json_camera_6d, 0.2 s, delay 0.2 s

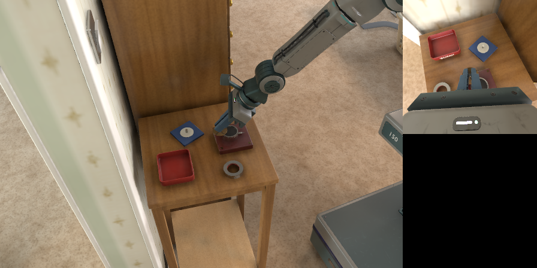R 53 -24 1126, -55 55 62, 4 -73 69, 7. Camera 889, -7 -69 -72
{"arm": {"position": [0.053, -0.024, 1.126], "rotation": [-0.831, -0.408, -0.378, 0.045, -0.726, 0.687], "gripper": 0.007}}

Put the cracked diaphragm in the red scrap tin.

{"arm": {"position": [-0.033, 0.022, 1.091], "rotation": [-0.833, -0.360, -0.419, -0.035, -0.722, 0.691], "gripper": 0.000}}
